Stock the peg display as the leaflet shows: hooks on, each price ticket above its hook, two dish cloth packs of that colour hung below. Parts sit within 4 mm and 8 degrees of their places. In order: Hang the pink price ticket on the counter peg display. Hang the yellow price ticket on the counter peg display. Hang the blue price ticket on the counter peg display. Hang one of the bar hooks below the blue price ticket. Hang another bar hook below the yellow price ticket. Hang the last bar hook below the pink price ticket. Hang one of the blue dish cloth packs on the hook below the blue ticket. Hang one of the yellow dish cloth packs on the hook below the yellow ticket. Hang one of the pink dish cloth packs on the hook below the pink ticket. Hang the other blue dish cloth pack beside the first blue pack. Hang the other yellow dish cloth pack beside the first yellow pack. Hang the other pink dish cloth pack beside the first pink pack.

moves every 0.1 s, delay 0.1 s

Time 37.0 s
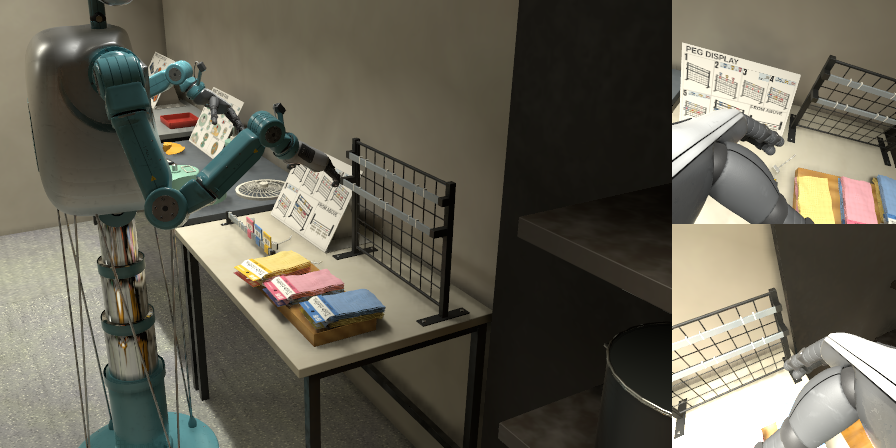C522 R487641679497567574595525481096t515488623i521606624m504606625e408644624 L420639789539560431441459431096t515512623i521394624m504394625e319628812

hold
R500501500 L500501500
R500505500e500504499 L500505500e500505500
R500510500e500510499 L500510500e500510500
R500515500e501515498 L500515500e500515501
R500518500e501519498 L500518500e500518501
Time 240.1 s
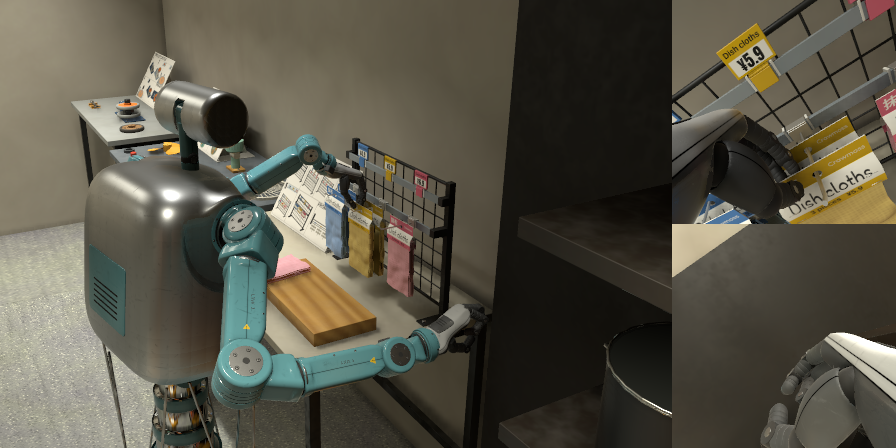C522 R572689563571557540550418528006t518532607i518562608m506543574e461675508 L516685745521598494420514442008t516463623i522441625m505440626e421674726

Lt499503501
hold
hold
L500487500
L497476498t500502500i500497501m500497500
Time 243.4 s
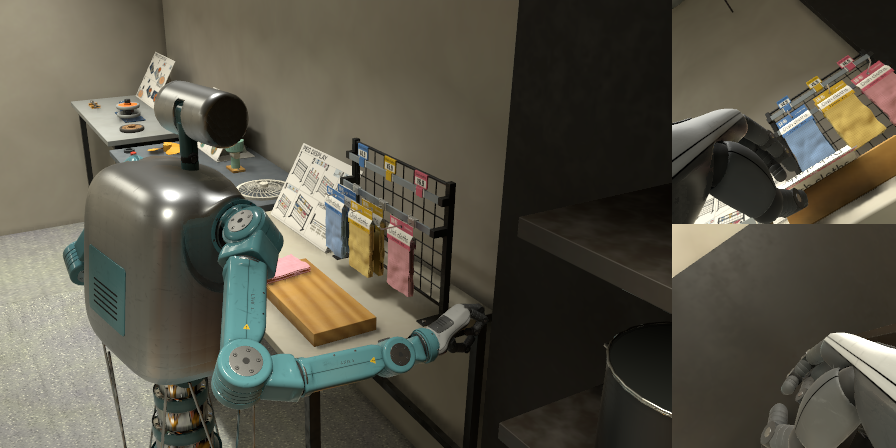C522 R572689563571557540550418528006t518532607i518562608m506543574e461675508 L424741738587543525463589474021t515471625i522435626m505436626e338701678

L510498510499502501500
L510498509499502502500
L510499507
L509500506
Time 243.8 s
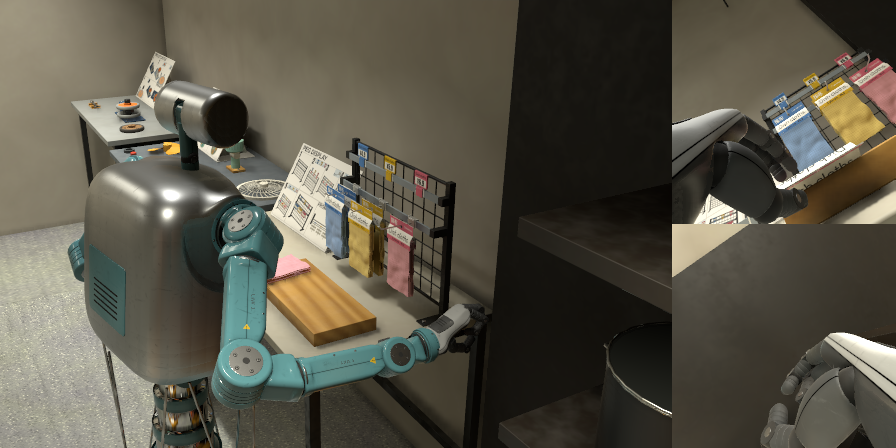C522 R572689563571557540550418528006t518532607i518562608m506543574e461675508 L428740742586545522460588474021t515471625i522435626m505436626e340701683

L507500505
L505499503
L502494501
L501489500
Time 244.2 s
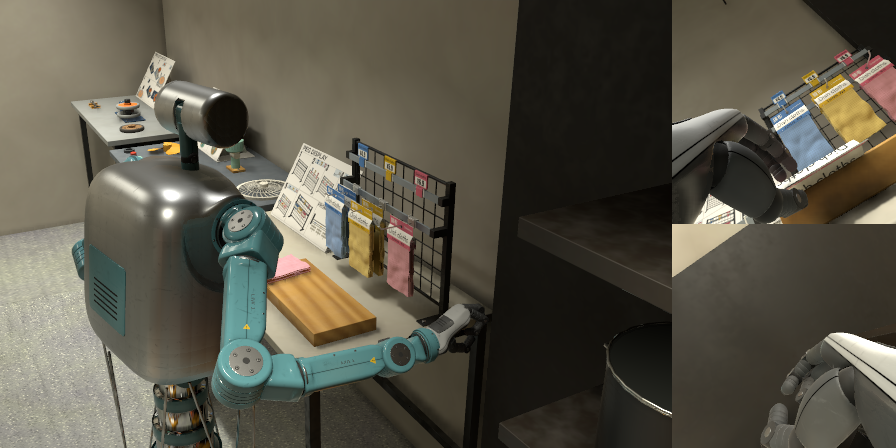C522 R572689563571557540550418528006t518532607i518562608m506543574e461675508 L431740743586546522460588474021t515471625i522435626m505436626e341702685

L500491500
hold
hold
Lt500495500i500505500m500503500
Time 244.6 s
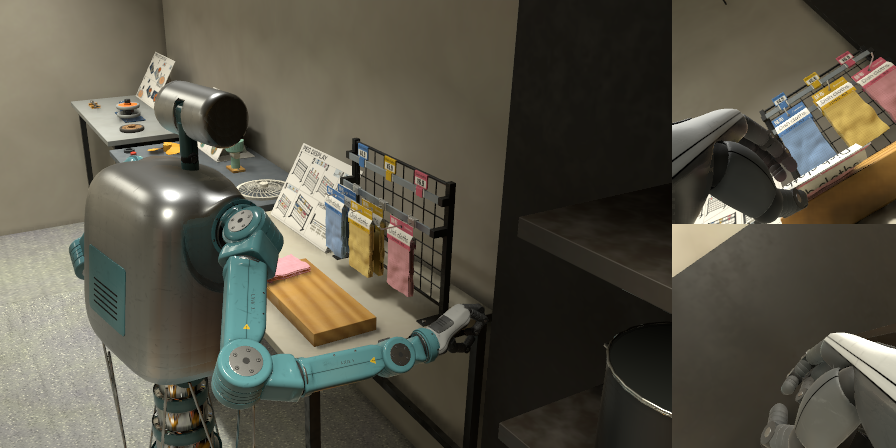C522 R572689563571557540550418528006t518532607i518562608m506543574e461675508 L431737744586546522460588474021t515471625i522435626m505436626e340700685

Lt500493500i500507500m500506500
Li500507500
Lt500494499i499508499m500506499
Lt500494499i500508499m500506499
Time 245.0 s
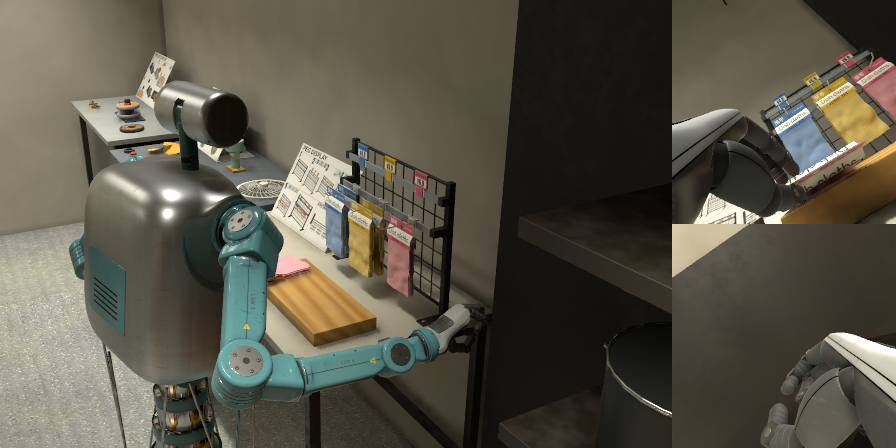C522 R572689563571557540550418528006t518532607i518562608m506543574e461675508 L431737744586546522460588474009t515465625i522442626m505441626e340700685

Lt500495500i500507500m500505500
Lt501500500i500502500m499500500
Lt501494498i499504498m500500499
Lt502487495i499508496m500502498
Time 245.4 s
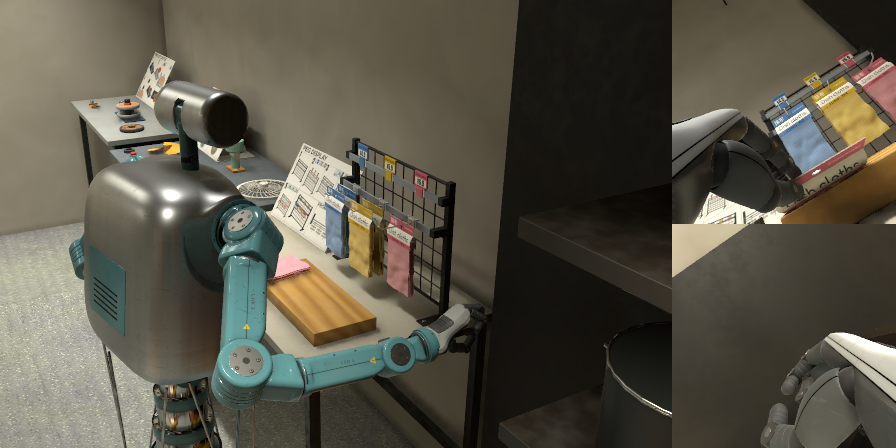C522 R572689563571557540550418528006t518532607i518562608m506543574e461675508 L431737744586545522460588474002t515463625i521447626m504445625e340700685

Lt502482493i499511495m500505498
Lt502484494m500504498
Lt501484494i499512495m500505498
hold
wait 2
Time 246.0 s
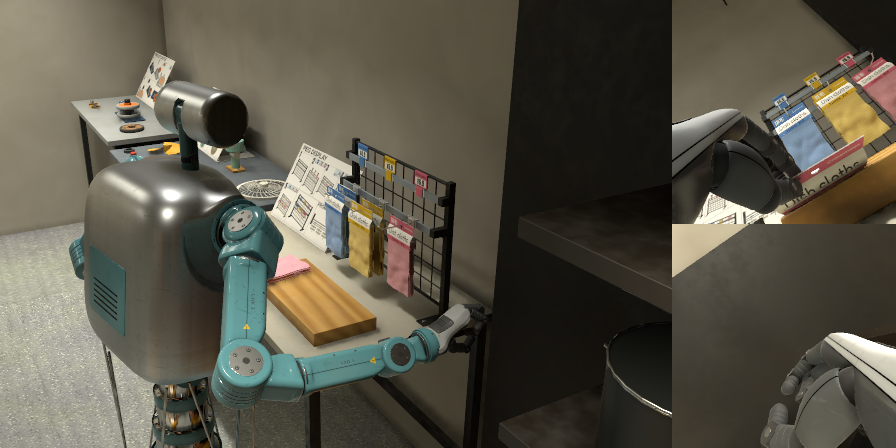C522 R572689563571557540550418528006t518532607i518562608m506543574e461675508 L431737744586545522460588474000t515460624i522448625m504446624e340700685

L504488503496496505500
L509475505492491510500
L512467506491489513500
L514463508490489513500
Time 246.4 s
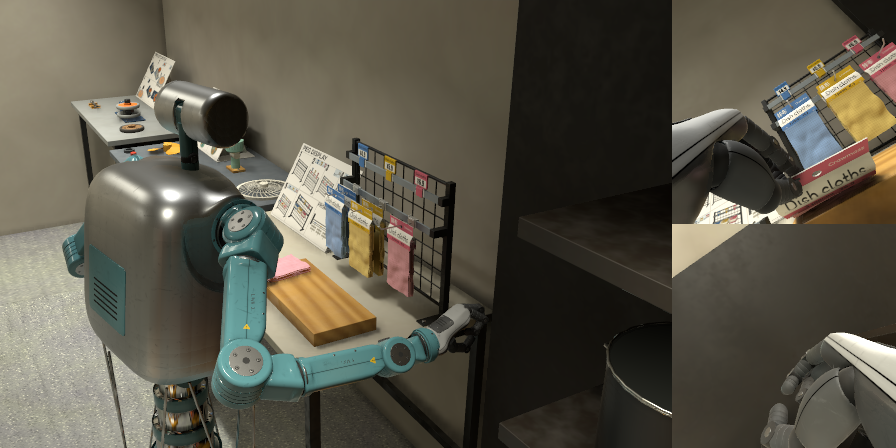C522 R572689563571557540550418528006t518532607i518562608m506543574e461675508 L433731745580555525455582464000t515460624i522448625m504445625e336698683

L517456511489490512500
L519450512489492512500
L522448514489494512500
L525450516488495512500
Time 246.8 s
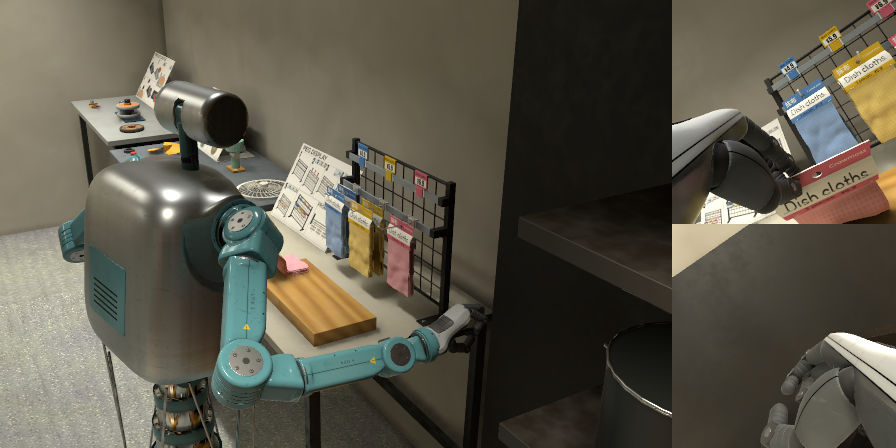C522 R572689563571557540550418528006t518532607i518562608m506543574e461675508 L440712750565572524447566446000t515460624i522448625m504445625e331691691

L527456517487496512500
L528462518488498512500e527456568
L526468517489499511500
L523473515490499509500e532474539
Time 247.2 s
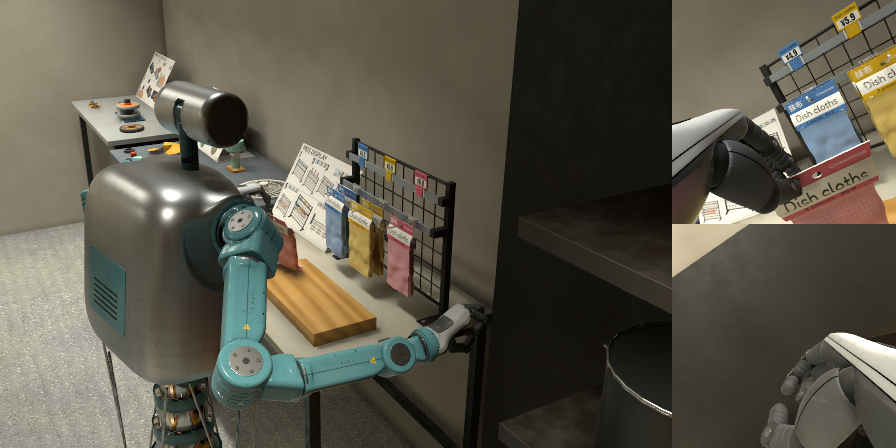C522 R572689563571557540550418528006t518532607i518562608m506543574e461675508 L451695756550585513440545434000t515460624i522448625m504445625e339676719

L523476513491500508500
L529478503491502508500
L538480488492504508500
L542485473494506507500
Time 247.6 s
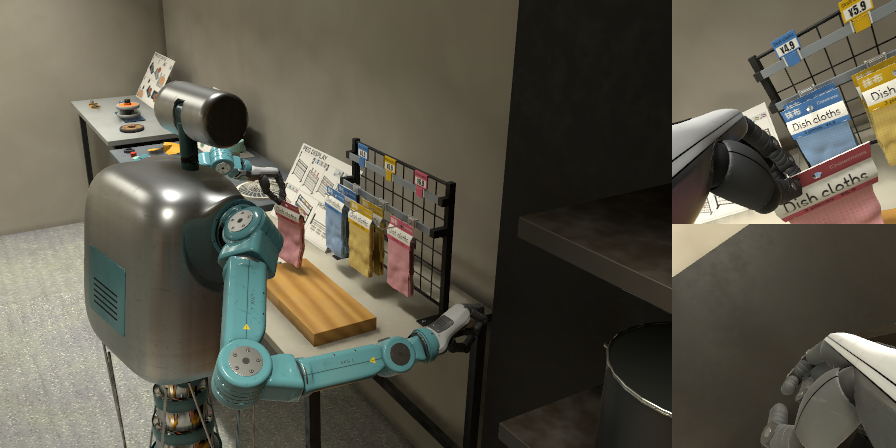C522 R572689563571557540550418528006t518532607i518562608m506543574e461675508 L462686759539592500435527429000t515460624i522448625m504445625e355670732

L541490463496507505500
L539494459497507504500
L538496458497507504500
L538497458497507503500
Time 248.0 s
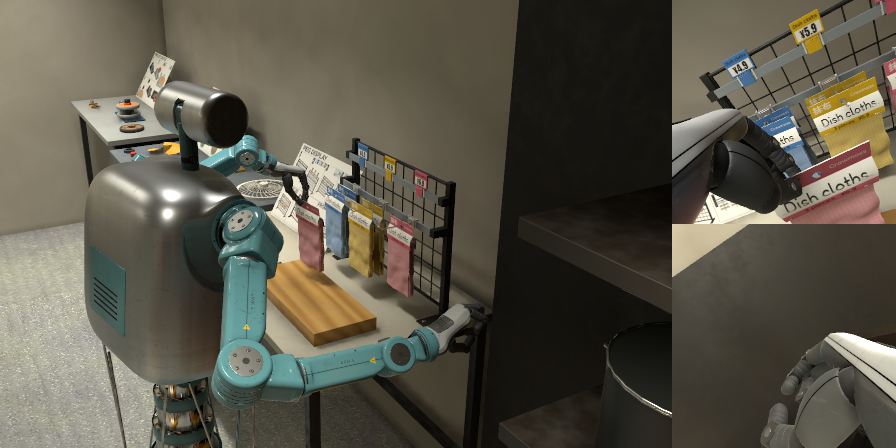C522 R572689563571557540550418528006t518532607i518562608m506543574e461675508 L479683743531595490426517435000t515460624i522448625m504445625e378676736

L538497458496507503500
L538497458496507504500t502485494m501506497
L538497458497507504500
L538497458497507503500
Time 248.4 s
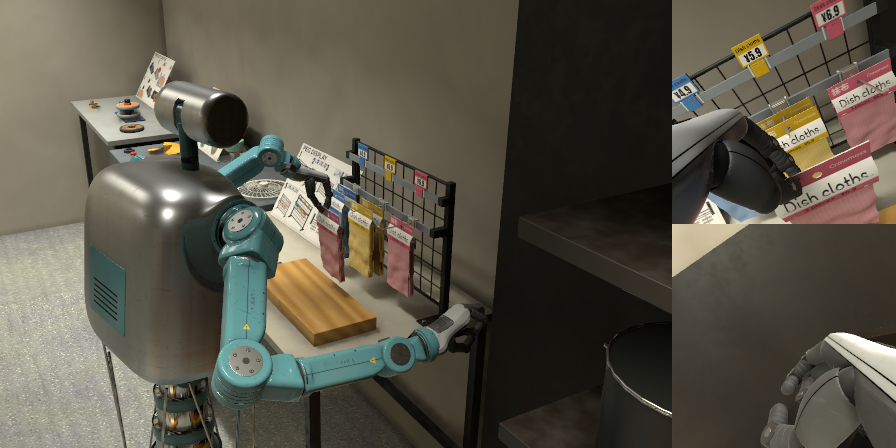C522 R572689563571557540550418528006t518532607i518562608m506543574e461675508 L495682725523596482419509442000t515460624i522448625m504445625e400677734

L538497458497507503500
L538498460497507504500
L538499464497506503500
L536502478498505502500
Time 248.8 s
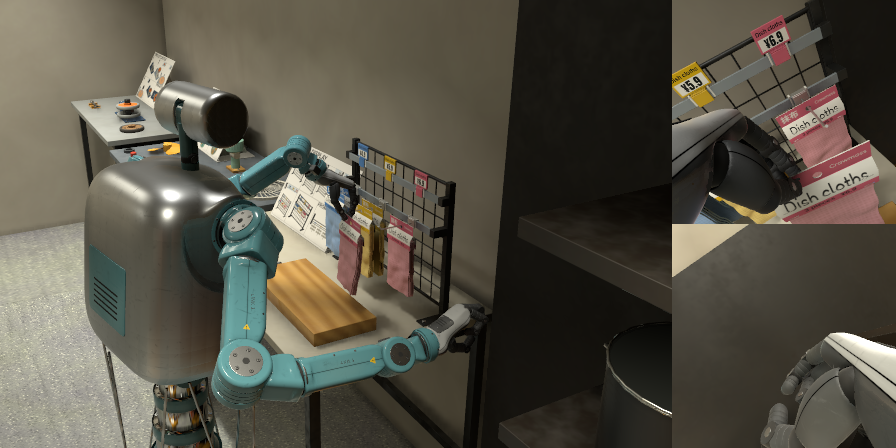C522 R572689563571557540550418528006t518532607i518562608m506543574e461675508 L511681707516596476413502450000t515460624i522448625m505445625e420675727

L532505495499503501500
L522504503
L510502503
hold
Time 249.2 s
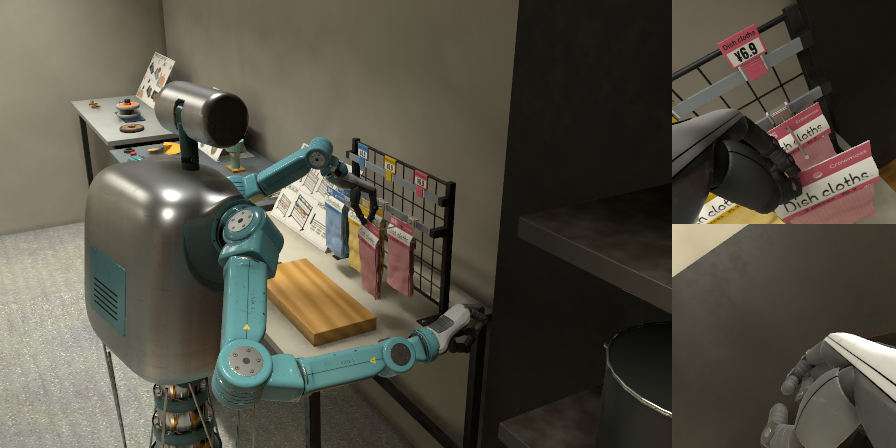C522 R572689563571557540550418528006t518532607i518562608m506543574e461675508 L522683704513596474412499453000t515460623i522448625m505445625e431671720

hold
hold
hold
hold
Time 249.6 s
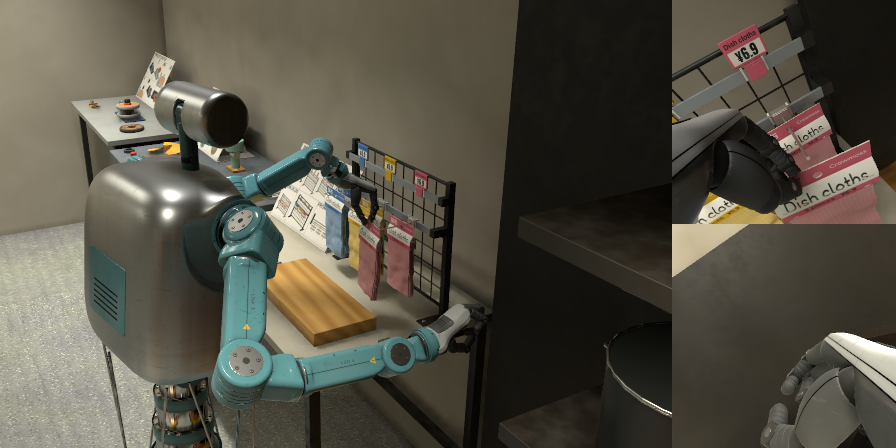C522 R572689563571557540550418528006t518532607i518562608m506543574e461675508 L522683705513596474412500453000t515460623i522448625m505445625e431671720

hold
hold
hold
Lt503486495i498512495
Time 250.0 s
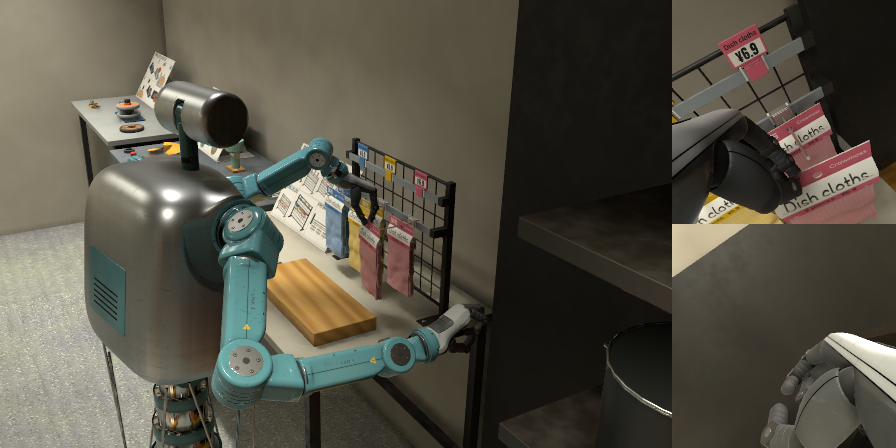C522 R572689563571557540550418528006t518532607i518562608m506543574e461675508 L522683705514596474412500453000t515460623i522448625m505445625e431671720

hold
hold
hold
hold
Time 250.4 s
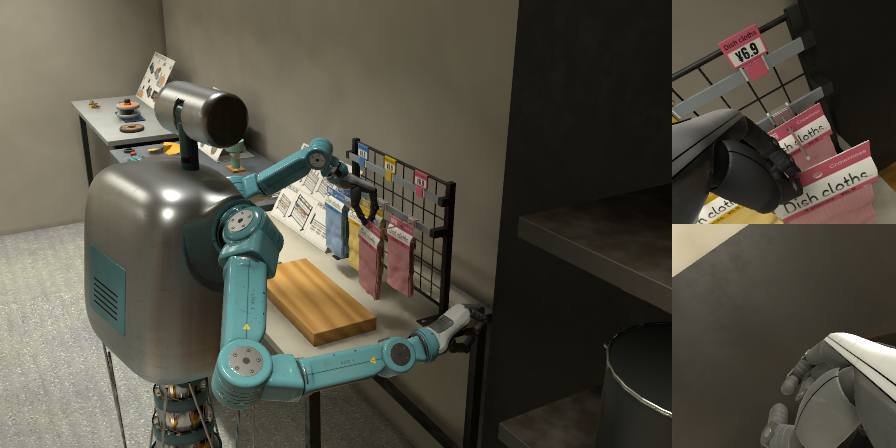C522 R572689563571557540550418528006t518532607i518562608m506543574e461675508 L522683705514596474412500453000t516460624i522448625m505446624e431671720

hold
hold
hold
hold
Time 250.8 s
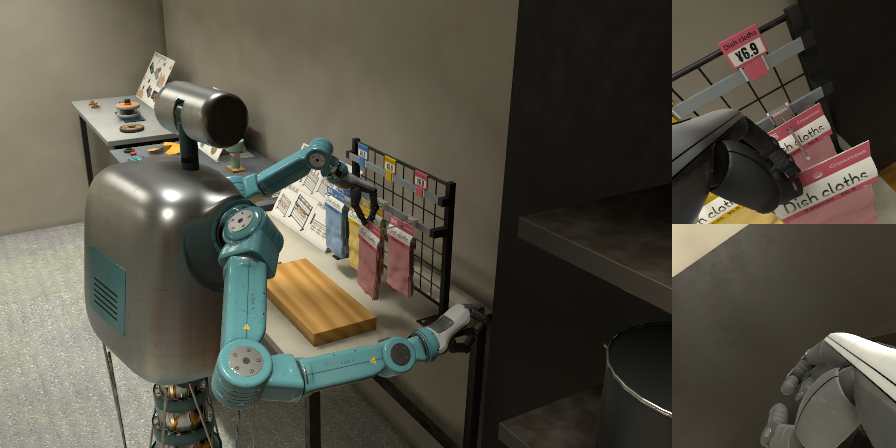C522 R572689563571557540550418528006t518532607i518562608m506543574e461675508 L522683705514596474412500453000t516460624i522448625m505446624e431671720

hold
hold
hold
L505498502499495500500
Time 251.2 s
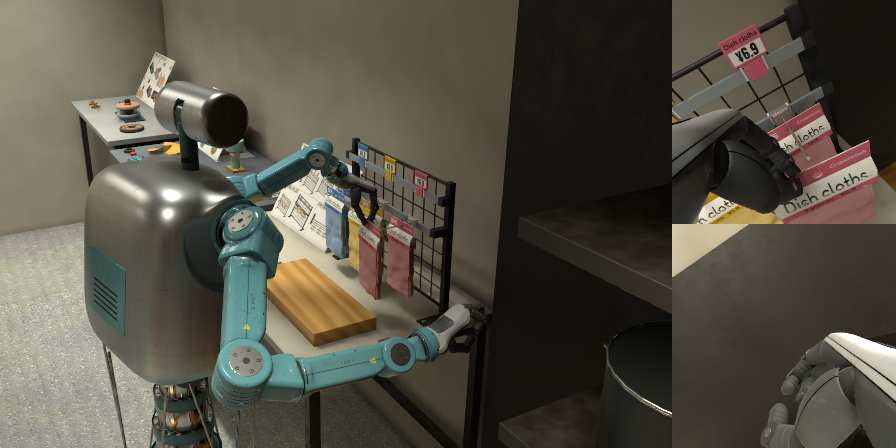C522 R572689563571557540550418528006t518532607i518562608m506543574e461675508 L522683705514596474412500453000t516460624i522448625m505446624e431671720

L509497504499490500500
L510498505500492500500
L508501504500496500500
L506503504
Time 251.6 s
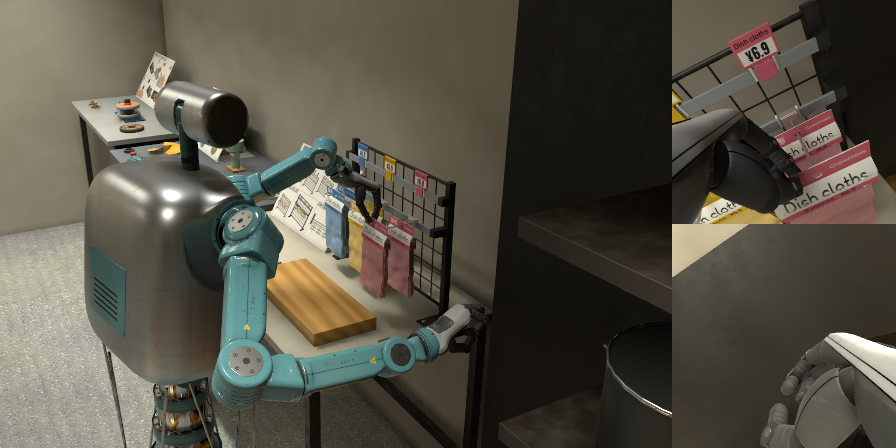C522 R572689563571557540550418528006t518532607i518562608m506543574e461675508 L525682706516595475417499445000t516460624i522448625m505446624e433670719

L505504503
L505505503
L505505502
L505505503501500500500
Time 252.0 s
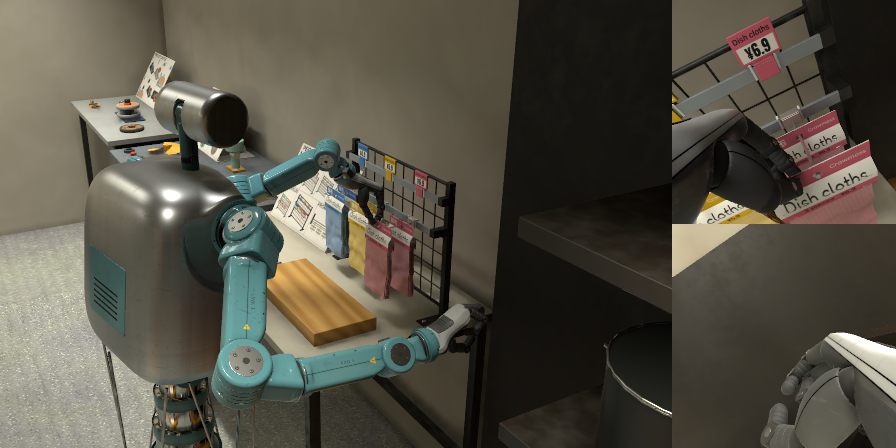C522 R572689563571557540550418528006t518532607i518562608m506543574e461675508 L528684708516595475417499444000t516460624i522448625m505446624e434669718

L507504504502500499500
L511502505504501498500
L513500506505502498500
L512500506504501499500
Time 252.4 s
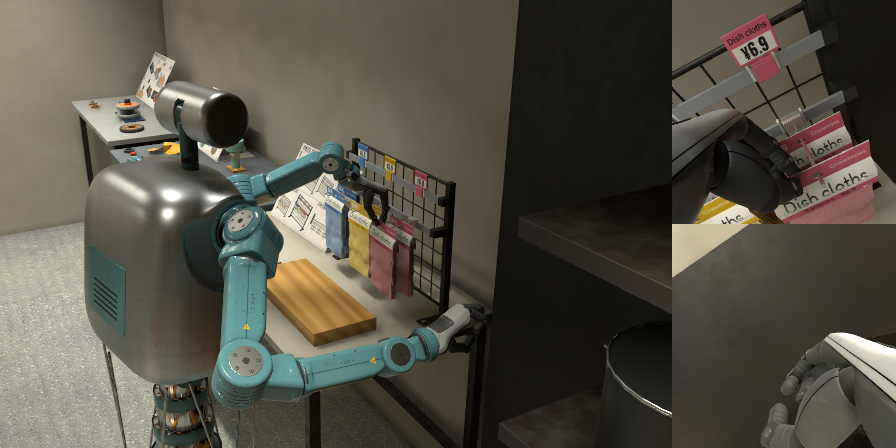C522 R572689563571557540550418528006t518532607i518562608m506543574e461675508 L531685710517596478416503445000t516460624i522448625m505446624e435669717

L509502505
L505502503501500499500
hold
hold
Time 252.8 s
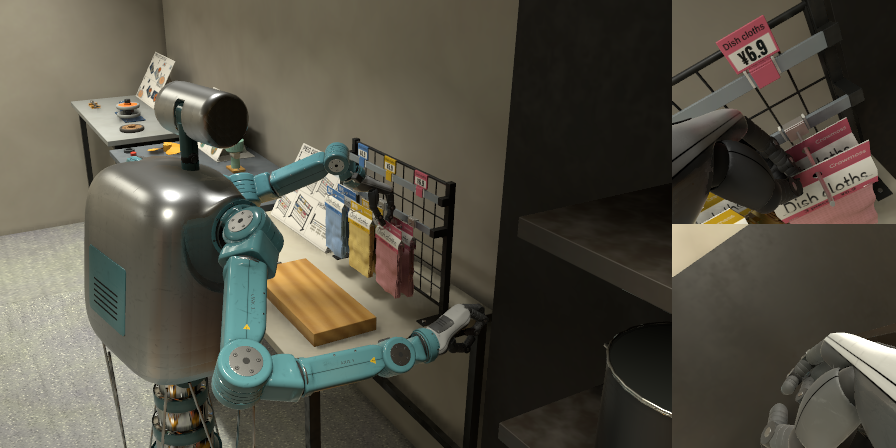C522 R572689563571557540550418528006t518532607i518562608m506543574e461675508 L535686711518597481416505446000t516460624i522448625m505446624e437667715

hold
hold
hold
hold
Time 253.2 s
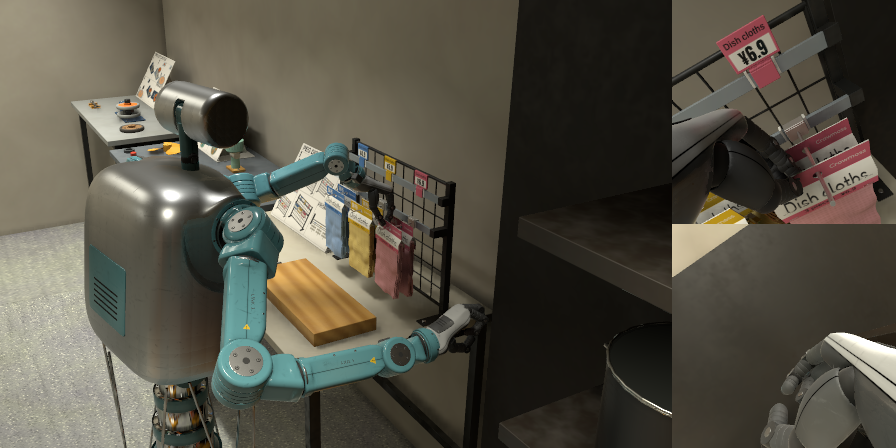C522 R572689563571557540550418528006t518532607i518562608m506543574e461675508 L535686711518597481416505446000t516460624i522448625m505446624e437667716

hold
hold
hold
hold
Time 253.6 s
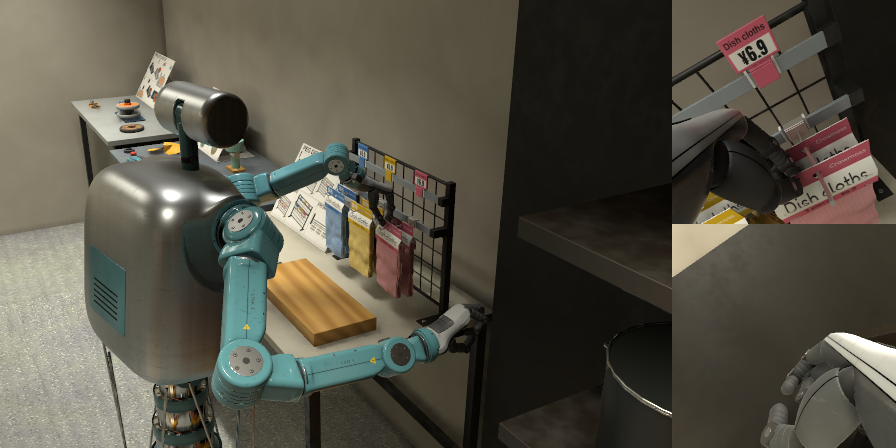C522 R572689563571557540550418528006t518532607i518562608m506543574e461675508 L535686711518597481416505446000t516460624i522448625m505446624e437667715

hold
hold
hold
L500500499t501489496i498509496m500505498
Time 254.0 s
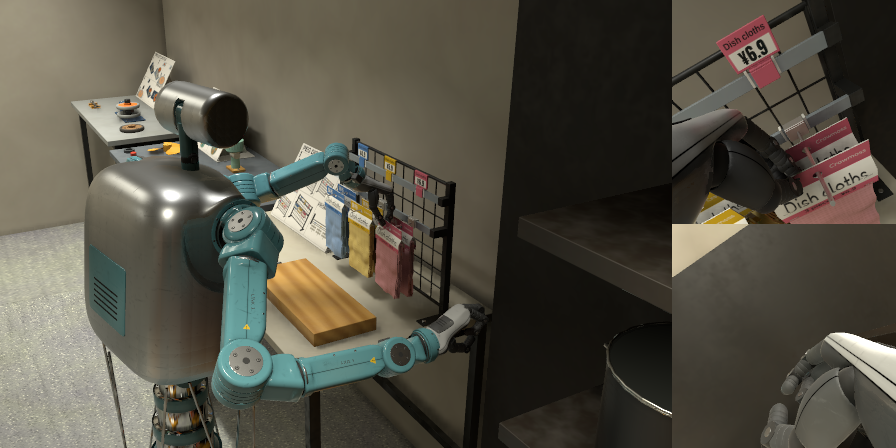C522 R572689563571557540550418528006t518532607i518562608m506543574e461675508 L535686711518597481416505446000t516460624i522448625m505446624e437667715

Lt500496499i499503499m500502499
Lt500501500i500499500m500499500
Lt500501500i501499500m500498500
Lt500502500i501498500m500498500
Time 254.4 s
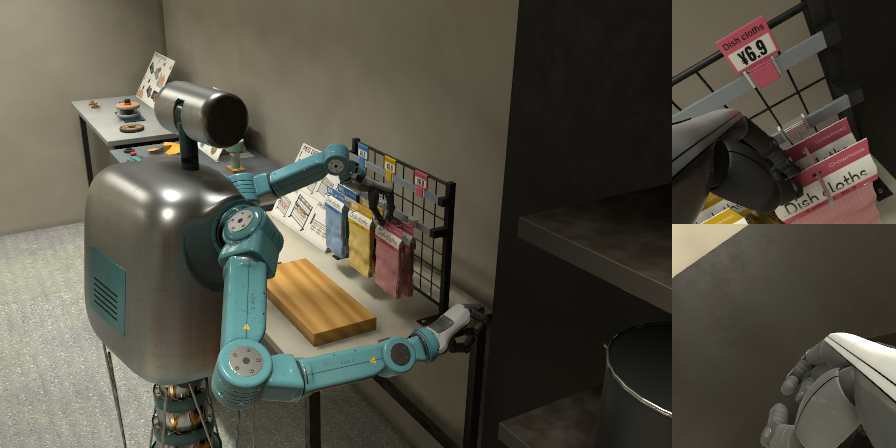C522 R572689563571557540550418528006t518532607i518562608m506543574e461675508 L535686711518597481416505446001t515462624i521447626m505445625e437667715

Lt501502500i500498500m500497500
Lt501504500i500496500m500496500
Li500495500m500497500
Lt500503500i500495500
